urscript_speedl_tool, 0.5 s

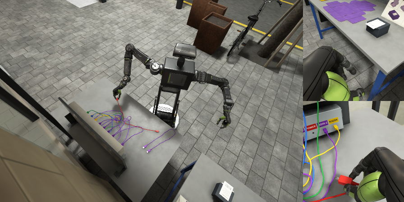R -262 1189 835, 6 79 -61, -100 2 -7, 3, tips 17 34 124, 16 60 126, 7 45 62, -10 43 56, -22 42 51. L 712 1130 539, -50 80 -32, -54 0 84, 18, tips 15 -24 124, 15 -70 125, 7 -43 74, -10 -41 66, -21 -39 59. Base. Camera 1310, 6 82 57, 100 -8 0

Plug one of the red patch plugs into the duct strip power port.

speedl(in_tool([-0.004, 0.140, 0.009, -0.44, 0.01, 0.56]), a=5) # right
rq_move(255) # right
set_thumb([0.000, 0.000, 0.000]) # right
set_index([0.000, 0.000, 0.000]) # right
set_middle([0.000, 0.000, 0.000]) # right
set_ring([0.000, 0.000, 0.000]) # right
set_little([0.000, 0.000, 0.000]) # right
speedl(in_tool([0.000, 0.000, 0.000, 0.00, 0.00, 0.00]), a=5) # left
rq_move(208) # left
set_thumb([0.000, 0.000, 0.000]) # left
set_index([0.000, 0.000, 0.000]) # left
set_middle([0.000, 0.000, 0.000]) # left
set_ring([0.000, 0.000, 0.000]) # left
set_little([0.000, 0.000, 0.000]) # left
set_base([0.000, 0.000, 0.000])
